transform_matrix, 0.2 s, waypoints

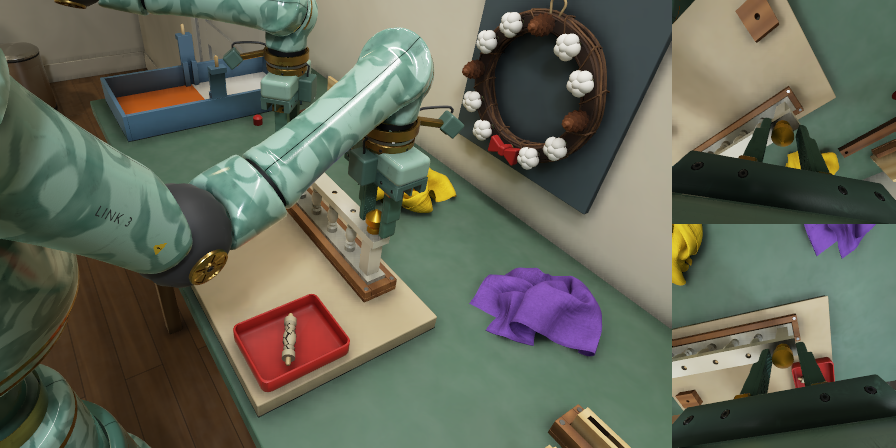R 484 -167 148, 0 0 -100, -18 -98 0, 35. L 536 90 141, 0 -1 -100, 85 52 0, 36. Base. Camera 73 -492 561, 55 54 -63, 73 -68 5
right matrix: 0.983 -0.182 0.001 0.484 -0.182 -0.983 -0.002 -0.167 0.001 0.002 -1.000 0.148; gripper: 0.035
left matrix: -0.525 0.851 0.001 0.536 0.851 0.525 -0.007 0.090 -0.006 -0.003 -1.000 0.141; gripper: 0.036
base: 0.000 0.000 0.000

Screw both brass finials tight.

right matrix: 0.991 0.135 0.006 0.484 0.135 -0.991 -0.002 -0.167 0.005 0.003 -1.000 0.149
left matrix: -0.765 0.644 0.003 0.536 0.644 0.765 -0.006 0.090 -0.006 -0.003 -1.000 0.141
